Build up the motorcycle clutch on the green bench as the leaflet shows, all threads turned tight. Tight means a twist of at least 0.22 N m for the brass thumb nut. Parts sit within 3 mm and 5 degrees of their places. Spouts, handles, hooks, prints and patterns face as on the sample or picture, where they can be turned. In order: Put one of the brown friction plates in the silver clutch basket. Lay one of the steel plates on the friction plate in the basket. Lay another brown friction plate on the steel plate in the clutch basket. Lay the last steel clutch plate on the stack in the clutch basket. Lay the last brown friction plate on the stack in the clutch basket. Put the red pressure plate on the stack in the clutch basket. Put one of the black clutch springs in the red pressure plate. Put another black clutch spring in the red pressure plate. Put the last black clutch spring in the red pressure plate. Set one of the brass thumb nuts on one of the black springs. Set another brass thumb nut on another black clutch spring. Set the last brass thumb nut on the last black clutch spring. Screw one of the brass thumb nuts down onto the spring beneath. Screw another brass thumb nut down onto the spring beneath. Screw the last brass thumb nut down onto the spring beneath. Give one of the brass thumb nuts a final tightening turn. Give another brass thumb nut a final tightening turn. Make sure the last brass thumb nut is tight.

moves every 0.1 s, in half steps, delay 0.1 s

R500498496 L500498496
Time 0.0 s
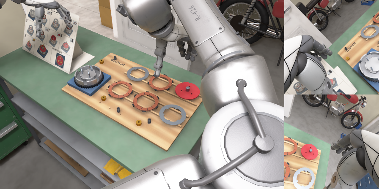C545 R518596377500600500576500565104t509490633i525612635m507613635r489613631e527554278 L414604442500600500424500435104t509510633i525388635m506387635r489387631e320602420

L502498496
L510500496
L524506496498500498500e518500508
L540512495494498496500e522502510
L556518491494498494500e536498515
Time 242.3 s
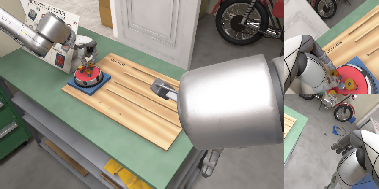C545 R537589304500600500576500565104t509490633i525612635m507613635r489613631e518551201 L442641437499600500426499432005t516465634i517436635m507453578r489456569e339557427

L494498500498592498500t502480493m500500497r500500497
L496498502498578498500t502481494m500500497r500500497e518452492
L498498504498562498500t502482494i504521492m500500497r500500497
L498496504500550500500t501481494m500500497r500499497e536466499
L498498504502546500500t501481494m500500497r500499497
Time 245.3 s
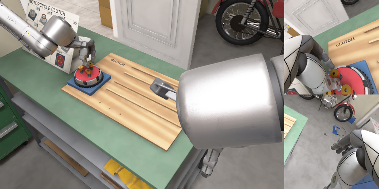C545 R537589304500600500576500565104t509490633i525612635m507613635r489613631e519551201 L442641437501600499490499401013t515469634i517429635m507453580r489456571e359557429

L498498496500390504500e606502498
L498498496500402504500
L500498496500434504500
L498498496500464504500
L498498498500476502500
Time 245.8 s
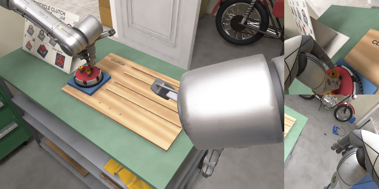C545 R537589304500600500576500565104t509490633i525612635m507613635r489613631e518550201 L442641437501600500565500424013t515470634i517429635m507453580r489456571e377558429

L498498498500478500500
L498500498498478500500
L498498500498478502500e520500496
L498498500500478502500e522494494
L502502494500480500500e534472487
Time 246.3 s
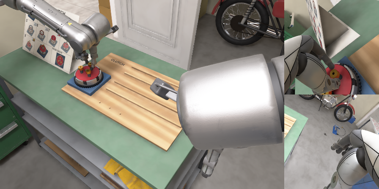C545 R537589304500600500576500565104t509490633i525612635m507613635r489613631e518550201 L442641437500600500580500439013t515470634i517429635m507453580r489456571e381558428

L504504492498480500500e567414461
L498496500500480500500t501497500i500502500e579382442
L496488506502484500500t501496500i500504500e563408445
L496490504502490500500e539454467
L496496502500496500500t500497500i500504500e518484486
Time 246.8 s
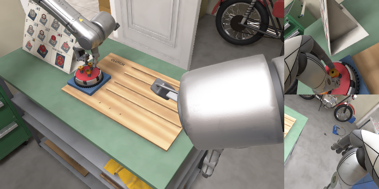C545 R537589304500600500576500565104t509490633i525612635m507613635r489613631e518550201 L442641437500600500589500454009t516467634i517431635m507453580r489456571e395537417

Lt500497500i500504500
Lt500501500i501504500
Li500501500
L498500500500524500500t501492498i501507498m500500499r500500499
L496500500500568500500t501484496i502514495m500500496r500500497e456508519
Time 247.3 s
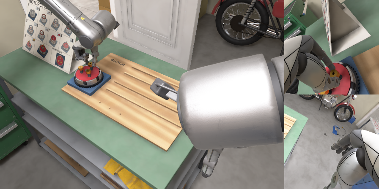C545 R537589304500600500576500565104t509490633i525612635m507613635r489613631e518550201 L442641437500600500588500453008t516467634i517434636m507453580r489456571e395536417

L496500500500598500500t502480494i503519493e415530538
L496500500500606498500t501481494m500500497r500500497e393548546
L496500502500608498500t501481494i503519493m500500497r500500497
L496500502500608498500t501481493m500500497r500500497
L498500500500608498500t502480493m500500497r500500497e386528516
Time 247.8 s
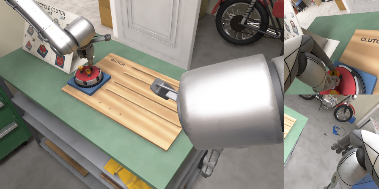C545 R536589304500600500576500565104t509490633i525612635m507613635r489613631e518550201 L442641437499600500517500401005t516465634i517436635m507452575r489456567e369543425

L496500500500608498500t502480493m500500497r500499497
L496500502498610498500t501480493m500500497r500499497
L496500500498610498500t501480493m500500497r500499497e400526494
L496500500500608498500t501480493m500500497
L496502500498608498500t501481494m500500497r500499498
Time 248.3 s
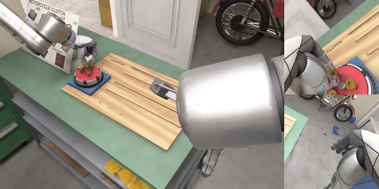C545 R536589304500600500576500565104t509490633i525612635m507613635r489613631e518551201 L442641437498600500426499433005t516464634i517435635m507452571r489455562e343548425

L496500502498590498500t501481494m500499497
L496498502498554496500t501482494r500499499
L498500502500530498500t501481494r500499499
L498500502500522500500t501481494
L498500500500520500500t501481494
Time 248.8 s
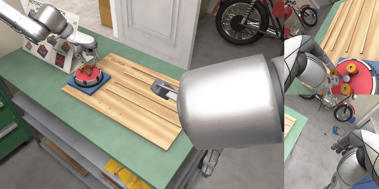C545 R537589304500600500576500565104t509490633i525612635m507613635r489613631e519551201 L442641437500600500401500486005t516464634i517435635m507451567r489454560e345541423

L498500504500520500500t501481494e546458491
L498498504500520500500t501481494e552456489
L498500504500518500500t501481494
L498500502500518502500t501481494
L498500500500520502500t501481493
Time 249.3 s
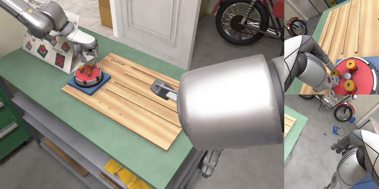C545 R537589304500600500576500565104t509490633i525612635m507613635r489613631e519550201 L442641437500600500400500504005t516465634i517435635m507451567r489454560e350537422

L496500502500526500500t501481493
L496500502500544500500t501481493e488558520
L498500502500560502500t501482494
L498500500500572500500t500482494
L498500500498586500500t500482494
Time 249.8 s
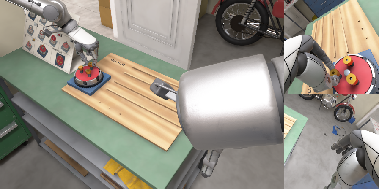C545 R537589304500600500576500565104t509490633i525612635m507613635r489613631e518550201 L442641437500600501410499543005t516464634i517435635m507451567r489454560e348551427

L498498500498594500500t500486496i502515495
L498498500498570500500t500495499i501505499
Lt500501500i500499500
L498500500500470502500e488488496
L498500502500420502500t500501500
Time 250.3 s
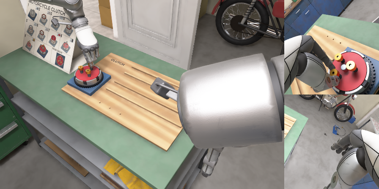C545 R537589304500600500576500565104t509490633i525612635m507613635r489613631e518550201 L442641437501600500443500582007t516465634i517433636m507451567r489454560e354557429

L496498502500406502500i500499500
L496500502502414500500t500503500i500498500e462450481
L498500502502424498500i499497500
L500498500500440498500i499497499
L498498498500456498500m500500501r500501501
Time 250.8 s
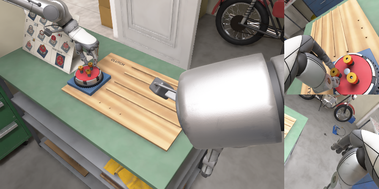C545 R537589304500600500576500565104t509490633i525612635m507613635r489613631e519550201 L442641438499600500402499519011t516468634i516430636m507451567r489454560e346544424

L498496498502462498500t500501500i500499500m500501505r500502505e504474490
L498498494502462498500m500501506r500501507
L498500494500462498500t500501500i500501500m500503507r500500507
L496500500500450500500t500501500m499501507r500501506
L496500502500430500500i500501500m499499504r500502504
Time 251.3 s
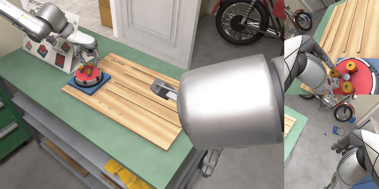C545 R536589304500600500576500565104t509490633i525612635m507613635r489613631e518550201 L442641437499600500402499482012t515469634i516428635m507454574r489455567e340548424

L498498500502414498500m499499504r500501503
L500496500502402498500e532526515
L502496500502394498500r500500501
L502498498502392498500m500500502e586504518
L500500498500392500500
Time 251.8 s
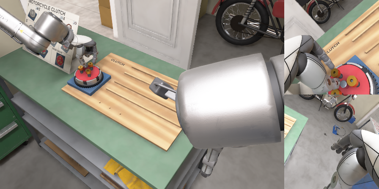C545 R536589304500600500576500565104t509490633i525612635m507613635r489613631e519550201 L442641437501600499450500414013t515469634i516428636m506453579r489456571e349554428

L500498498500390502500e614496508
L498498498500390504500
L498498496500390504500e608500496
L500498496500398504500
L500496496500430504500
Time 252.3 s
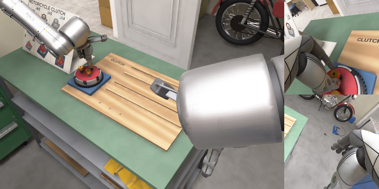C545 R537589304500600500576500565104t509490633i525612635m507613635r489613631e518550201 L442641437502600500547499412013t515470634i516428636m507453580r489457571e374555428

L498498496500460504500
L496498498500474502500
L498498498500476502500
L500498498500476502500
L500500500500476500500e520502496
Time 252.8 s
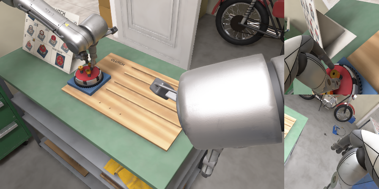C545 R536589304500600500576500565104t509490633i525612635m507613635r489613631e518550201 L442641437500600500575500434013t515470634i516428636m507453580r489457571e381555427

L498500498500476500500
L502504492498478500500e548450475
L500500496498478500500t500498500i500503500e577394447
L498490502500482500500t500496500i500505500e571400443
L496490504502488500500i500506500e547440459
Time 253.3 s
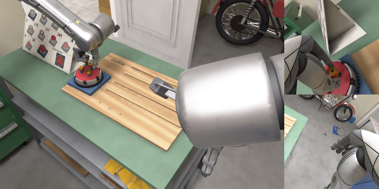C545 R537589304500600500576500565104t509490633i525612635m507613635r489613631e518550201 L442642436500600500587500451011t515469634i516430636m507453580r489457571e393539419

L496496504t501496500i501506500e524478480
Lt500497500i500501499e510496494
Lt500499500i501503499
Lt500492498i501509497m500500498r500500499
L498498500500512500500t501484495i502517495m500500496r500500497
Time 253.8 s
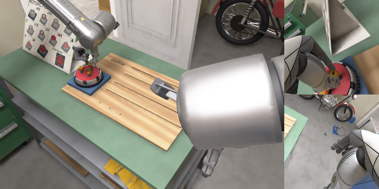C545 R537589304500600500576500565104t509490633i525612635m507613635r489613631e518550201 L442641437500600500589500454007t516467634i517434635m507453581r489457571e396536416

L496500500500554500500t502480493i503520493e470502511
L496500500500590500500t502481493m500500497r500500497e425524535
L496500500500606498500t502480493m500500497r500500497e395546548
L496500502500608498500t502481494m500500497r500500497
L496498500500608498500t502481494m500500497r500500497e394526524
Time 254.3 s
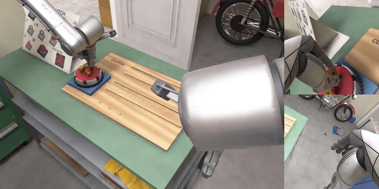C545 R537589304500600500576500565104t509490633i525612635m507613635r489613631e518550201 L442641437499600500542500409005t516465634i517436635m507453575r489457567e377541424

L498500500500608498500t502480493m500500497r500499497e382538522
L498500500498608498500t502480493m500500497r500499497
L496498500498608498500t502481493m500500497r500499497
L496500500500610498500t502480493m500500497
L496500500500610498500t502480493m500500497r500499498e416518490
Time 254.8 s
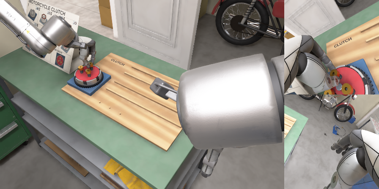C545 R536589304500600500576500565104t509490633i525612635m507613635r489613631e518550201 L442641437499600500446499416005t516465634i517436635m507452571r489455562e348548426

L496500500498608498500t502481494m500499497
L496500500498596498500t502481494r500499499
L496498502498564498500t502481494i504520493r499499499
L498498502498534498500t502482494
L498500502498522498500t502482494
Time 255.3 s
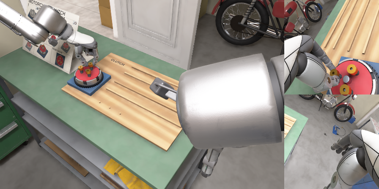C545 R537589304500600500576500565104t509490633i525612635m507613635r489613631e518551201 L442641437500600500402500481005t516464634i518435636m507451568r489454560e343543423

L498500500500520500500t502481493
L498500500500520500500t502481493i501520492
L498500502500520502500t502481493e552454489
L498498502502518502500t502482494e544468493
L498500502502518500500t502481494
